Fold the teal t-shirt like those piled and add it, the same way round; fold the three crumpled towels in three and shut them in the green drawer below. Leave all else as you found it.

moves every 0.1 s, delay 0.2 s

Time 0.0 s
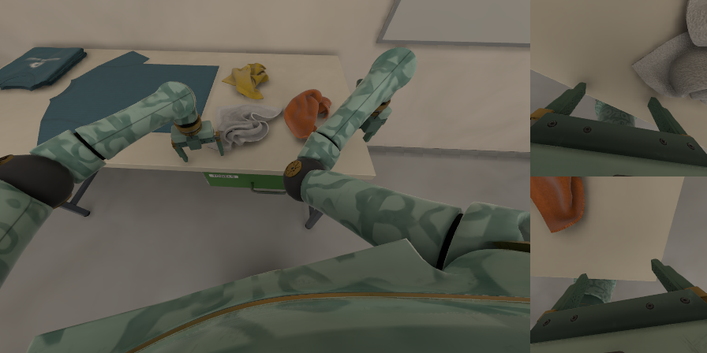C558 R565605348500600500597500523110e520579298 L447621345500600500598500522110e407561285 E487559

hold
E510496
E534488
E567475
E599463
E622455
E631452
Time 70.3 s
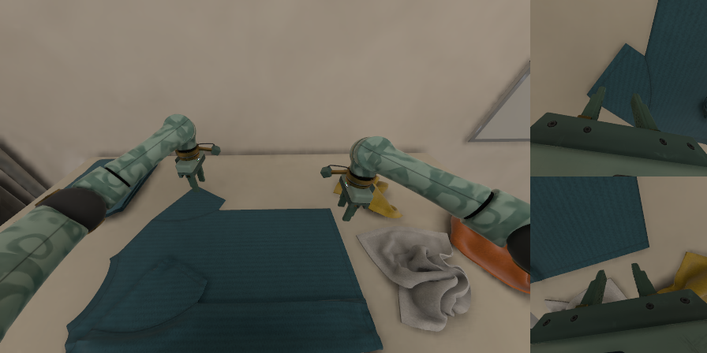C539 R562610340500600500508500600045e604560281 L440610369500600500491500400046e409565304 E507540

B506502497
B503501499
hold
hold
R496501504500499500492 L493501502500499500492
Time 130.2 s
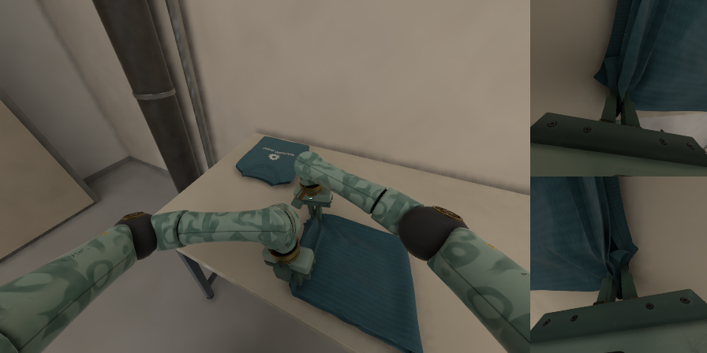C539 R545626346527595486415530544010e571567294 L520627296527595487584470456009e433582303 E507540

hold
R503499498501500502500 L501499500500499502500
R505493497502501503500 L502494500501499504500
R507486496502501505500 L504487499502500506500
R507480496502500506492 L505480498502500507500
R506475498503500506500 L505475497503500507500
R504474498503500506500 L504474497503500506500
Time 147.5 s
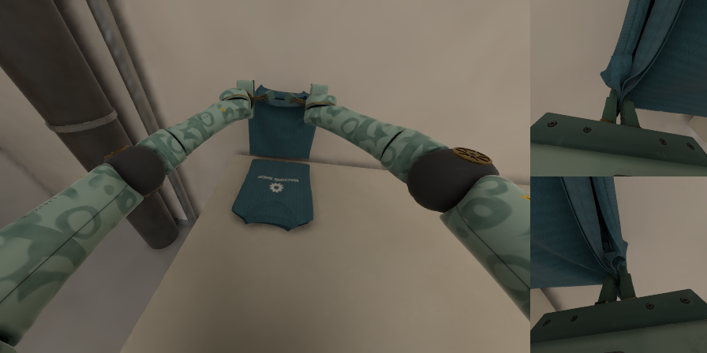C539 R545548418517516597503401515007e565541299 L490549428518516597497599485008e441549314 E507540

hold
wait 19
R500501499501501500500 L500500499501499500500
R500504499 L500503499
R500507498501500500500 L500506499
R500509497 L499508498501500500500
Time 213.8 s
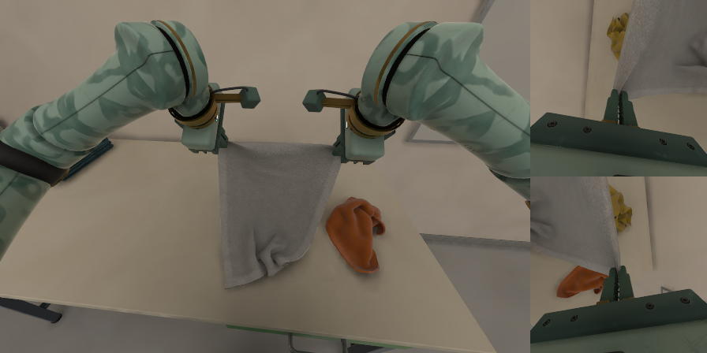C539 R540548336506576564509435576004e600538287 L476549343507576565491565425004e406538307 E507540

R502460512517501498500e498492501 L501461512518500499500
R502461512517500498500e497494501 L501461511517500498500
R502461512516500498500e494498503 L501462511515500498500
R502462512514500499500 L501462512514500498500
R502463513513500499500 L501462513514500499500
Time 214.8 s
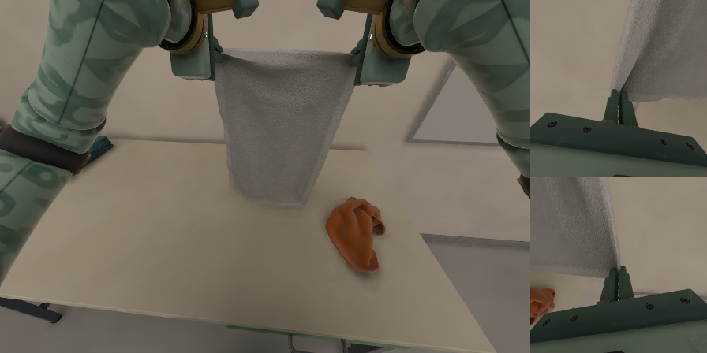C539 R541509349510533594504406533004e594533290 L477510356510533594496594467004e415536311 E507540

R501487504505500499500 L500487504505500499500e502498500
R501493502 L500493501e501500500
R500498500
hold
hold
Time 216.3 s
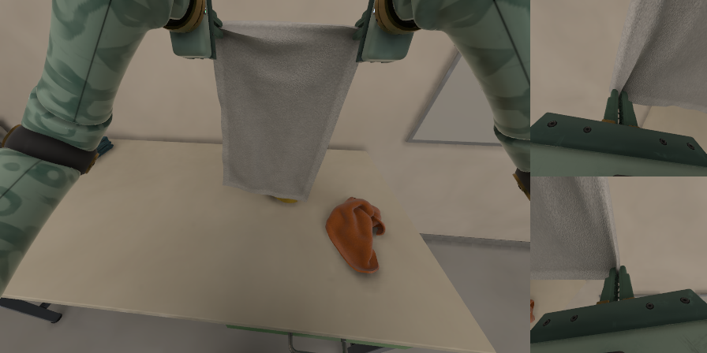C539 R542500353511522597503402522004e593532291 L477500360511522597497598478004e417536311 E507540

hold
hold
hold
hold
hold
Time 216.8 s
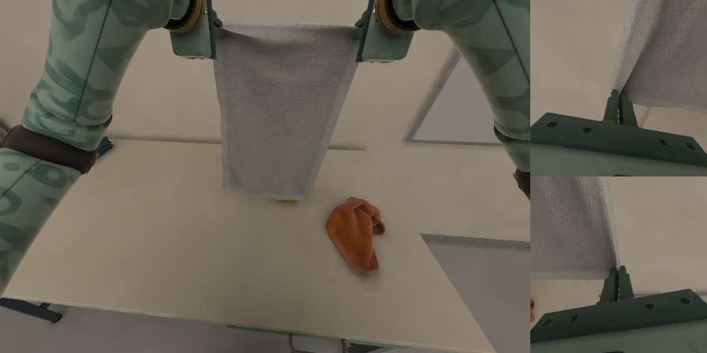C539 R542500353511522597503402522004e593532291 L477500360511522597497598478004e417536311 E507540

hold
hold
hold
hold
hold
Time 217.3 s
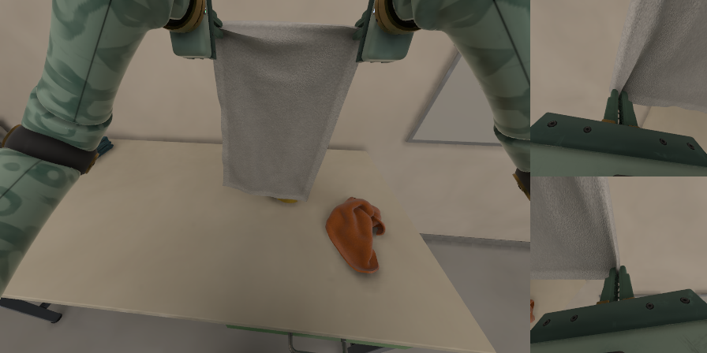C539 R542500353511522597503402522004e593532291 L477500360511522597497598478004e417536311 E507540

hold
hold
hold
hold
hold
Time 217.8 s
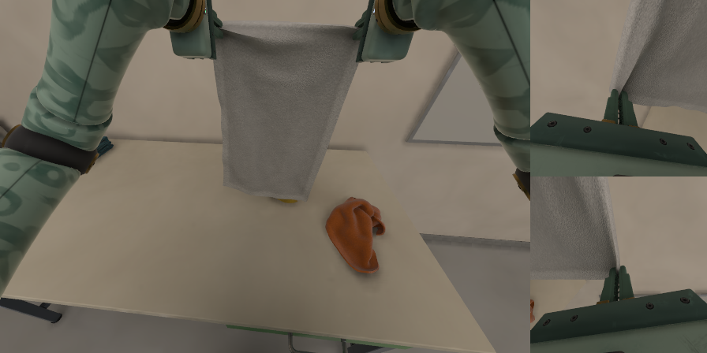C539 R542500353511522597503402522004e593532291 L477500360511522597497598478004e417536311 E507540

hold
hold
hold
hold
hold
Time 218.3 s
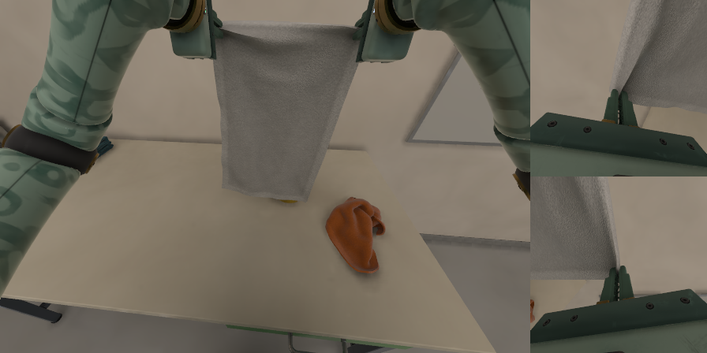C539 R542500353511522597503402522004e593532291 L477500360511522597497598478004e417536311 E507540

hold
hold
hold
hold
hold
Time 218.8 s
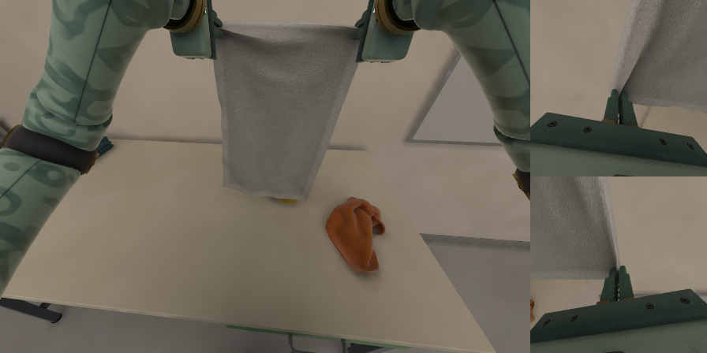C539 R542500353511522597503402522004e593532291 L477500360511522597497598478004e417536311 E507540

hold
hold
hold
hold
hold
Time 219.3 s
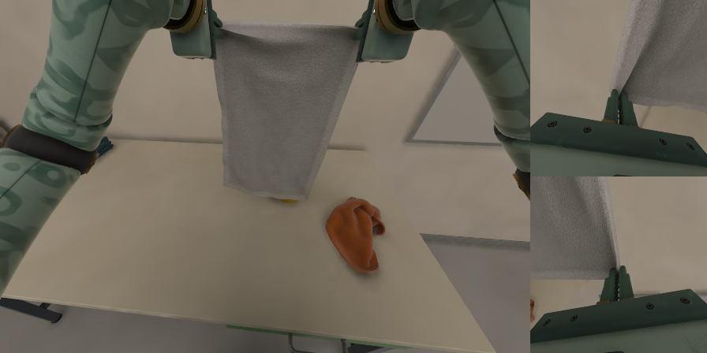C539 R542500353511522597503402522004e593532291 L477500360511522597497598478004e417536311 E507540

hold
hold
hold
hold
hold
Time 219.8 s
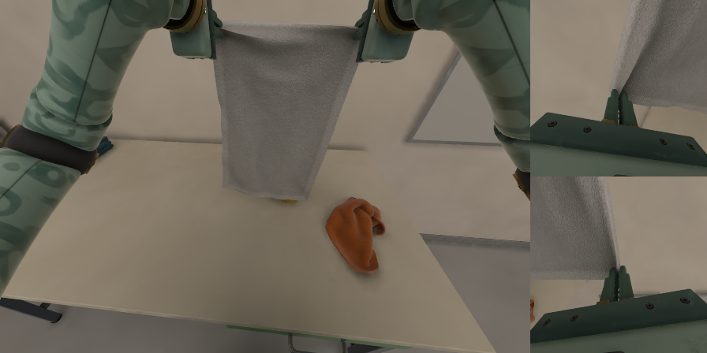C539 R542500353511522597503402522004e593532291 L477500360511522597497598478004e417536311 E507540

hold
hold
hold
hold
hold
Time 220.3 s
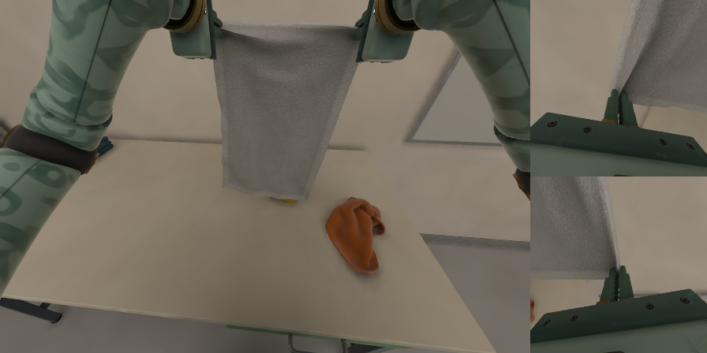C539 R542500353511522597503402522004e593532291 L477500360511522597497598478004e417536311 E507540

hold
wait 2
B500502500
B500506500
B500512500
B499519500
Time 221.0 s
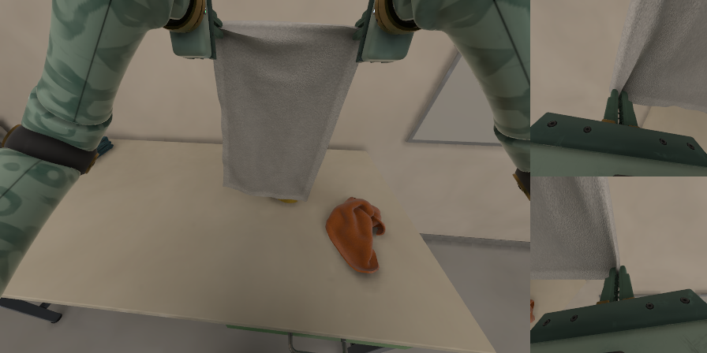C539 R542500353511522597503402522004e592532291 L477500360511522597497598478004e417536311 E507540

B499526500
B499531501
B499536501
L499499500 B499541501
B498546500
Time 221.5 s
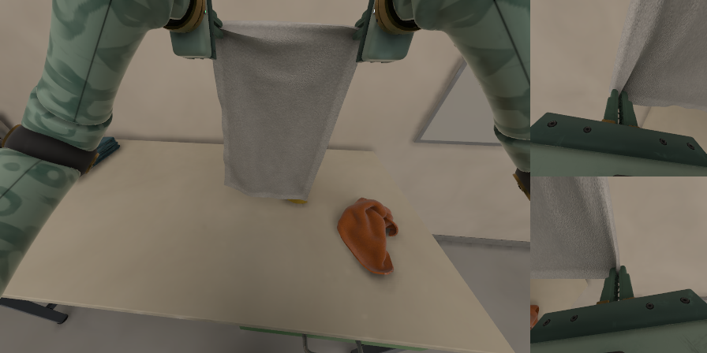C539 R542500353510522597503402522004e593532291 L477500360511522597497598478004e417536311 E507540

B498550501
B498554501
B498557501
B498559501
B498560501
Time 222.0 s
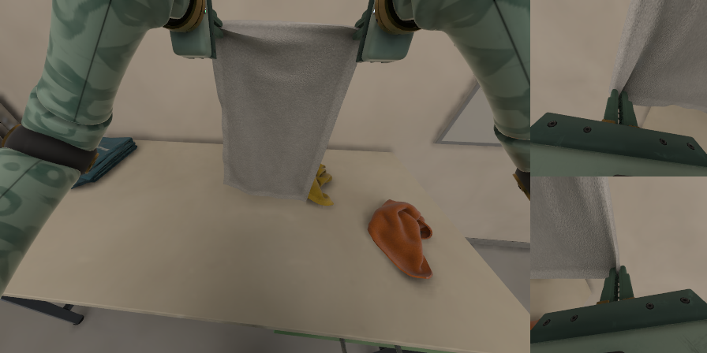C539 R542500353510522597503402522004e593532291 L477500360511522597497598478004e417536311 E507540

B498561501
B498561501
B498561501
B498560501
B498558501
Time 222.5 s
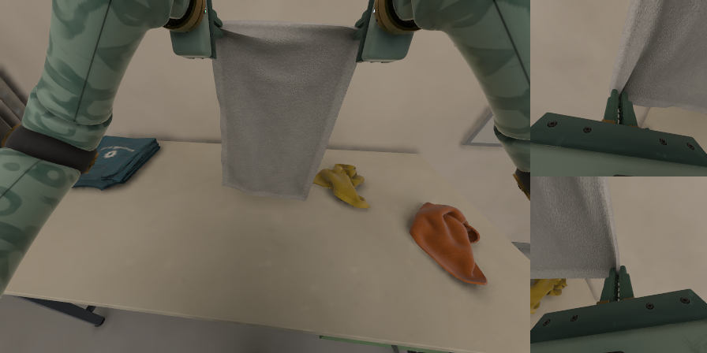C539 R542500353511522597503402522004e593532291 L477500360511522597497598478004e418536311 E507540

B499556501
B499553500
B498549500
B498545501
B499540501
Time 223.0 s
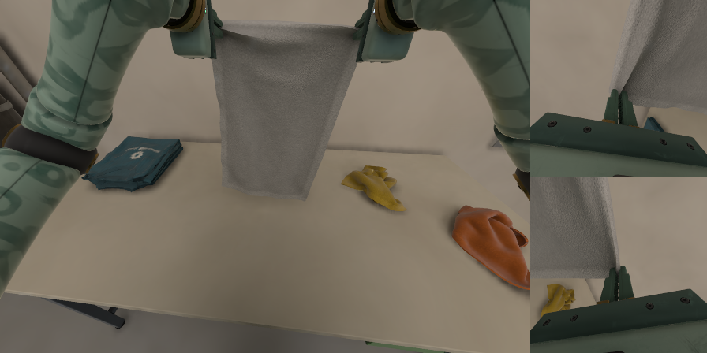C539 R542500353511522597503402522004e593532291 L477500360511522597498598478004e418536311 E507540

B499535501
B499530500
B499524500
B499518500
B500511501
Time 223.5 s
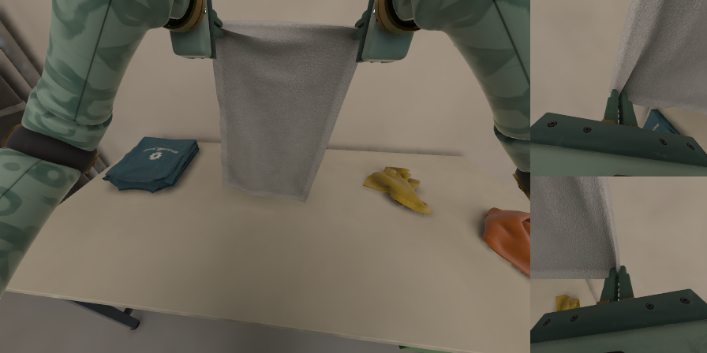C539 R542500353511522597503402522004e593532291 L477500360511522597498598478004e418536311 E507540

B500505500
hold
hold
hold
hold
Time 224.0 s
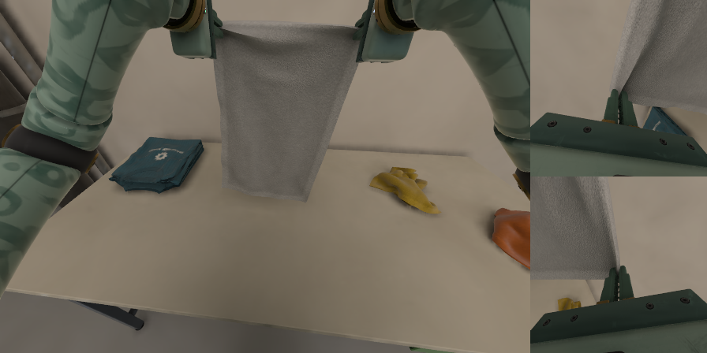C539 R542500353511522597503402522004e593532291 L477500360511522597497598478004e418536311 E507540

hold
hold
hold
hold
hold
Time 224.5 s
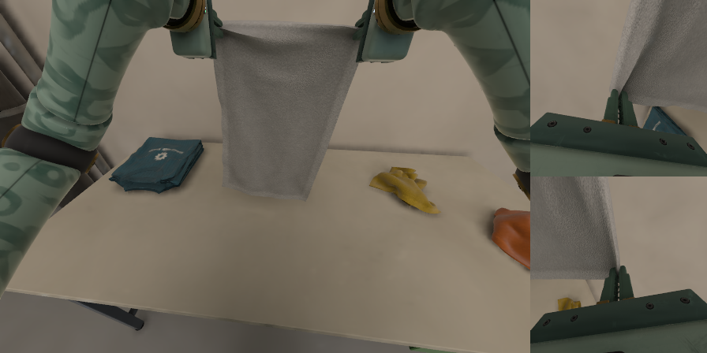C539 R542500353511522597503402522004e593532291 L477500360511522597497598478004e417536311 E507540

hold
hold
hold
hold
hold
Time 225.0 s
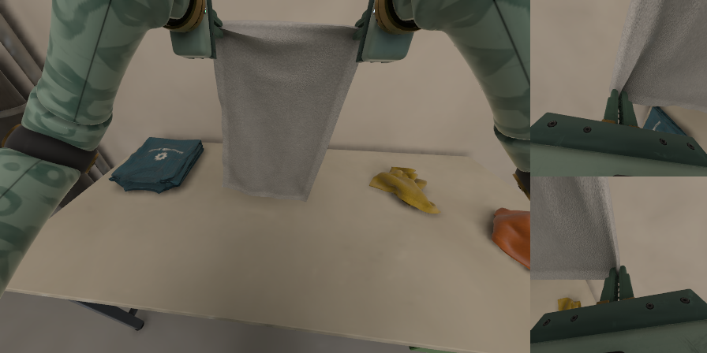C539 R542500353511522597503402522004e593532291 L477500360511522597497598478004e418536311 E507540

hold
hold
hold
R501499503 L501500503500500500500
R502500507500500500500 L502502507
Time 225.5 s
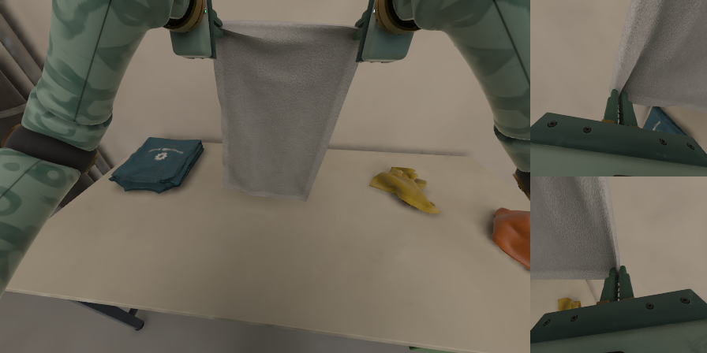C539 R542500353511522597503402522004e593532291 L477500360511522597497598478004e418536311 E507540

R503500511 L503503511
R504500513 L503503514500500500500
R504501514500500500500 L504504515
R504502515 L504506516500500500500
R504503516500501500500 L504508517
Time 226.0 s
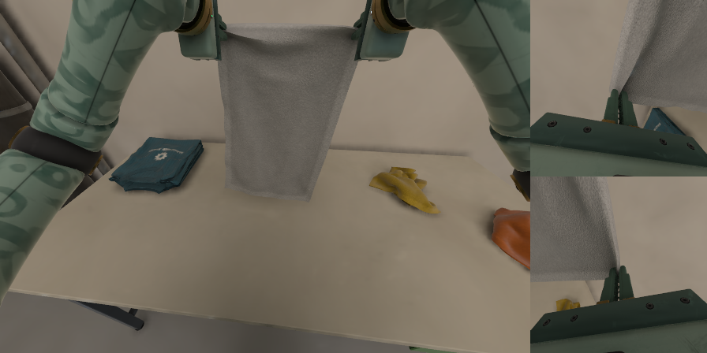C539 R543500357511523597503403522004e592533291 L479502365511523597497597477004e419537312 E507540

R504504517 L505509518499500500500
R505505516499500500500 L505510518
R505507515 L505512516
R504509514499500500500 L504514514499500500500
R503510511 L503516512
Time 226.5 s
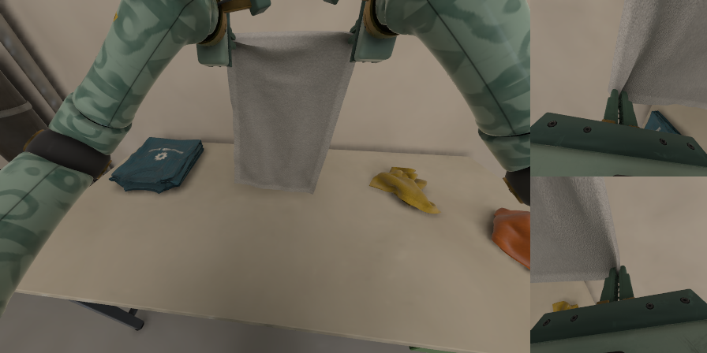C539 R545502366511524596503403524004e592534291 L481506373511524596497597476004e421539312 E507540

R502512507499500500500 L502517508499501500500
R502514502498501500500 L501520503498501500500
R500519497496501500500 L500523497495500500500
R499524492494500501500 L499525492494499501500
R500526488492500501500 L498525489493499501500
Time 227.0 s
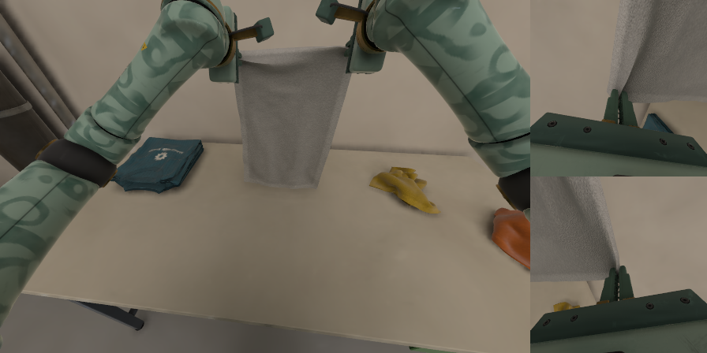C539 R547508372511527596503404527004e592537292 L483515380512527596497596473004e421544312 E507540

R500524486492500501500 L498524487492500501500
R498522484491500501500 L498522484491500501500
R498520482491500501500 L498520482490500501500
R498519480490500501500 L497519480490500501500
R498518478490500501500 L497518479491500502500
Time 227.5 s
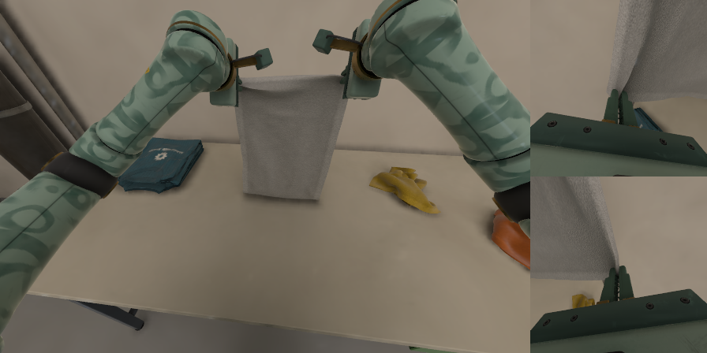C539 R547522366511540591505408540004e594542291 L483529374512540591495592461004e419550311 E507540

R498517477490501501500 L497517477491499502500
R498517476490501501500 L497517476490499501500
R497517475490500501500 L497517476490500501500
R497517475490500501500 L497517476490500502500
R498517476490500501500 L497518476490500502500
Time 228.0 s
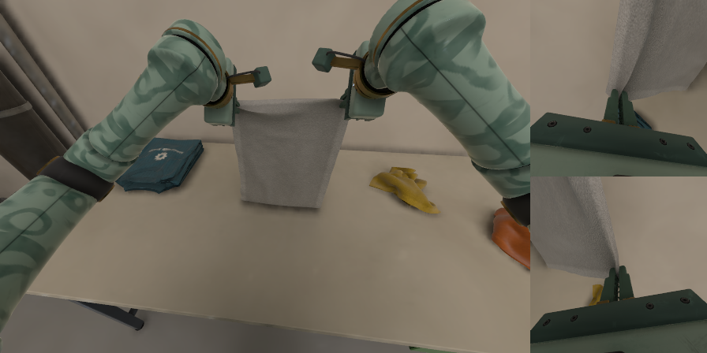C539 R545532355510555583507416554004e596542289 L481539363510555583494584446004e417551310 E507540

R498518477489500501500 L497518477489500501500
R498518478489500501500 L497519478489499501500
R498519478489500501500 L497519479489499501500
R498519478489500501500 L497520479489500501500
R497519479490500501500 L497520479489500502500
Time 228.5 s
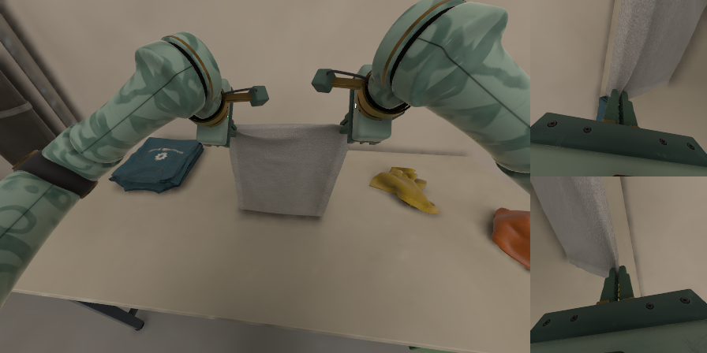C539 R544541343509568573508426567004e601538287 L480548351509567573492574433004e412547309 E507540

R498519479490501501500 L497520479489500502500
R498519479489500501500 L498520479489500501500e495499498
R498520479489500502500 L498519478489500501500e496500498
R498520478489500502500 L497520479489499501500
R498520478489500501500e501502499 L497520479490500501500
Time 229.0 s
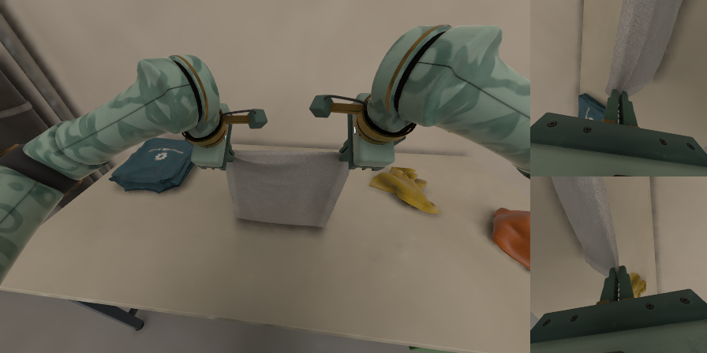C539 R542553331508581558509441580004e604535284 L478560339507581558490558419004e408544308 E507540

R497519479489500501500 L497520479490500502500
R497519479489500501500 L497520479489500502500
R498519479490500501500 L498519479489500501500
R498519478490500501500 L497519479490499501500
R497518479491500501500 L497519479491499501500
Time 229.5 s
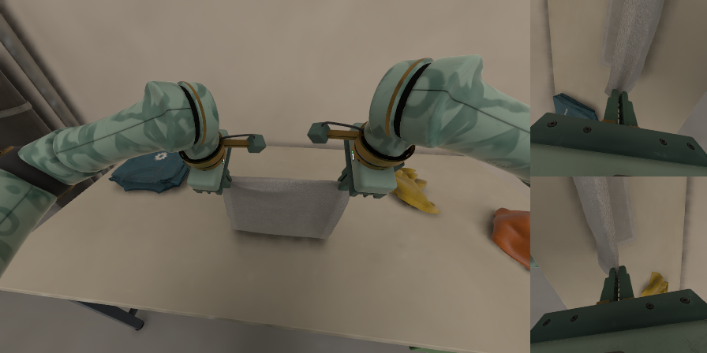C539 R541564320505591542511458590004e606536283 L477571328505591542488542410004e406545307 E507540

R497518479491500501500 L498519479491500501500
R498519479491500501500 L497520479491500502500e499510499
R498519479492501501500 L497519479492500501500
R497518479492501501500e500512500 L498519479492500501500
R497517479492500501500e501513499 L498518480492500501500
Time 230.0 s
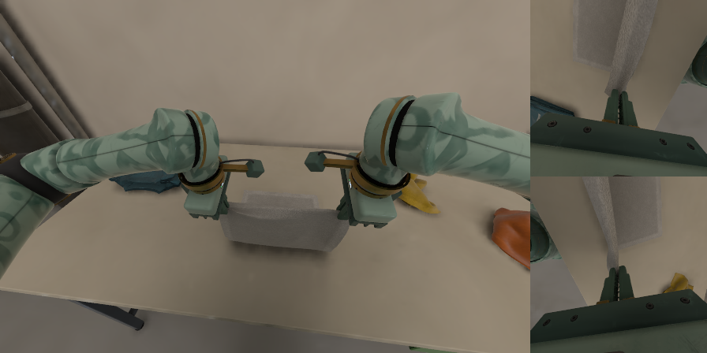C539 R540574309504596527511473596004e607539282 L476581317503596527488527404004e404548306 E507540

R498517480492500501500 L498518481492500501500
R498516482493500501500 L498516482493500501500
R498515484493500501500 L498515483493500501500
R498513485494500501500 L498514485494500501500
R498511486495500501500 L498513487495500501500
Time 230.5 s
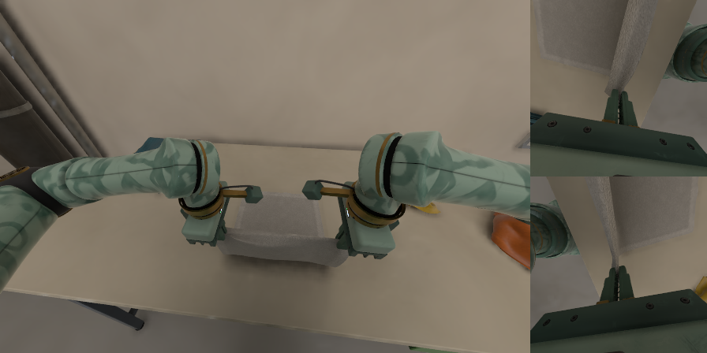C539 R539583299502599515512485598004e607545282 L475590307502599515488515402004e403554305 E507540

R498510487495500501500 L498510488495500501500
R499509489495500501500 L498509489495500501500
R499508491496500500500 L499508491496500501500
R499507492497500500500 L499507492497500500500
R499505494498500500500 L499506493498500500500
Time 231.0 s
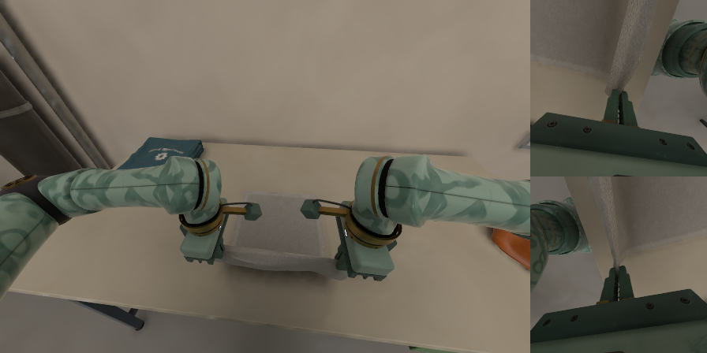C539 R538590291501600504512496599004e608549281 L473598299501600504487504401004e402557303 E507540

R499504495498500501500 L499505495498499500500
hold
R500500499499500500500 L500500499499500501500
hold
L500500500
